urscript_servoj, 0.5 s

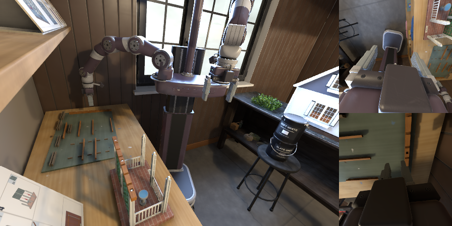R joints 111 70 14 57 1 40 -43, -119 -665 946, 1 1 -100, -93 -37 -1, 29. L joints -28 19 10 96 0 55 28, 413 0 1244, 0 0 -100, 0 -100 0, 94. Torso joints 897. Base. Camera 947 -291 1448, -87 17 -46, 14 98 11
servoj([1.9349, 1.2210, 0.2359, 1.0001, 0.0091, 0.6951, -0.7475]) # right
rq_move(175) # right
servoj([-0.4851, 0.3248, 0.1755, 1.6782, 0.0020, 0.9635, 0.4838]) # left
rq_move(0) # left
set_torso([0.897])
set_base([0.000, 0.000, 0.0000])

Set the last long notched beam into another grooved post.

servoj([1.9899, 1.4498, 0.1223, 0.7570, 0.0028, 0.8093, -0.6934]) # right
servoj([-0.4846, 0.3249, 0.1757, 1.6783, 0.0011, 0.9634, 0.4840]) # left
set_base([0.000, 0.000, 0.0001])
